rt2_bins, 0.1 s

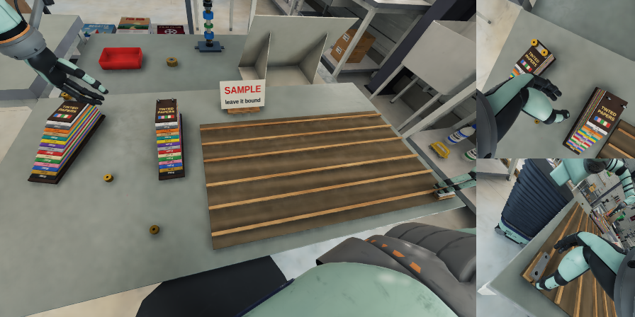R 76 -688 45, 1 1 -100, 23 97 1, 70, tips 13 -2 104, 18 81 105, 3 80 105. L 608 87 148, -27 -67 -69, -41 -57 72, 30, tips 13 -18 104, 20 -60 106, 5 -61 105. Base. Head -26 46. Camera 172 -38 428, 46 -30 -84, -42 -90 9

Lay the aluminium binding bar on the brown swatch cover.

0 128 127 127 128 128 128 33 128 128 128 128 128 128 128 128 128 128 128 128 128 128 128 160 128 128 128 128 128 128 128 128 128 128 128 128 128 128
